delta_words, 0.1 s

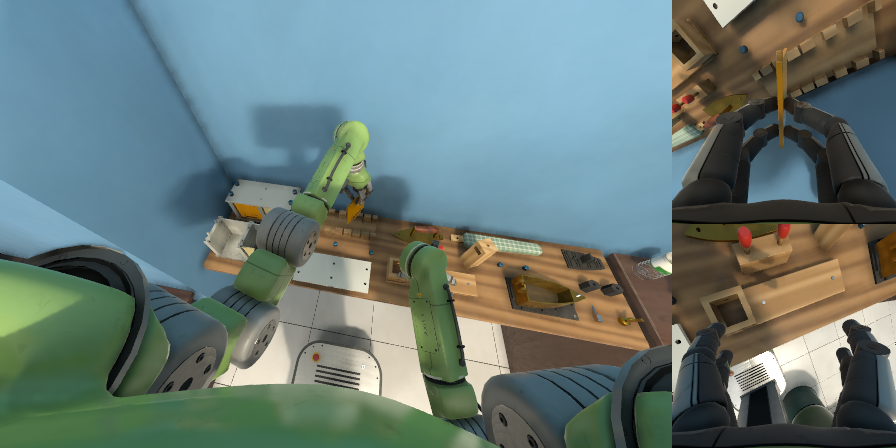R 274 667 235, 37 91 18, 84 -24 -49, 126, tips 18 -74 147, 18 74 147, -18 74 147, -18 -74 147. L 77 606 512, 16 99 6, -75 8 66, 0, tips 19 5 146, 18 -11 148, -18 -11 148, -18 6 145. Base. Camera 1649, 0 84 55, 100 0 0

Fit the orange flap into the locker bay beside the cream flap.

R right 0i500500500m500500500 L left 20 up 11 near 4 tipnear 1 cw 10 close 1t500494497i500510496m500510496r500492497 B500500500
